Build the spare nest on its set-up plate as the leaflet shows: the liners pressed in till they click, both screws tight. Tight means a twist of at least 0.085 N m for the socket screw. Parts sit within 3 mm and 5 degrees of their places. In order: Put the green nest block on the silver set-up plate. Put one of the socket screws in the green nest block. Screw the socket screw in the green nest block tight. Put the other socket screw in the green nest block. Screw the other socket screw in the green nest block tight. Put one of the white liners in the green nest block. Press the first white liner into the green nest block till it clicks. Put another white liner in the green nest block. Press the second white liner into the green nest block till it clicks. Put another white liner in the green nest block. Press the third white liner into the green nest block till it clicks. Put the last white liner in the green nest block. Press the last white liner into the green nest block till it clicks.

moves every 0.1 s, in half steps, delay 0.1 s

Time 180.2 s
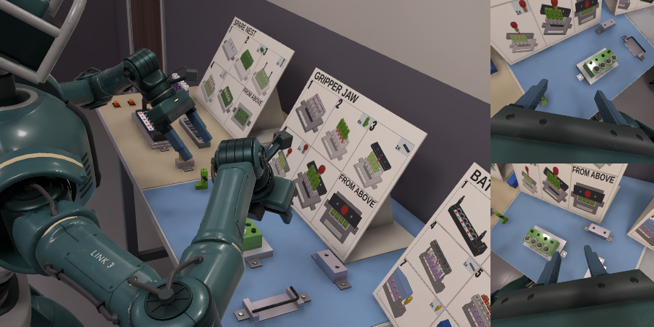C528 R515640460528579555589500455045e484607356 L477639526557579477463500407090e404631590

done
